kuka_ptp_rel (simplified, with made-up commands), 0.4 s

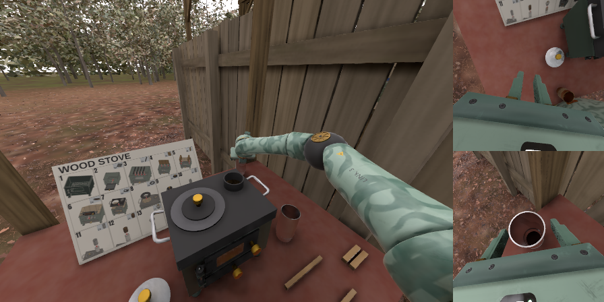R joints 111 36 -122 55 77 -50 85, 787 -440 96, 62 -35 -70, -50 -87 0, 87. L joints 127 62 -77 141 139 -108 87, 402 197 272, 30 -16 -94, -48 -88 0, 22. Torso joints 177. Base. Head -29 29. Camera 223 -44 516, 77 -42 -48, -48 -88 0

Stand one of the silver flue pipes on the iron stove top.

R: PTP_REL {A1 -0.13, A2 -0.15, A3 0.09, A4 -0.36, A5 0.18, A6 0.07, A7 -0.29}
R: GRIP(47.1)
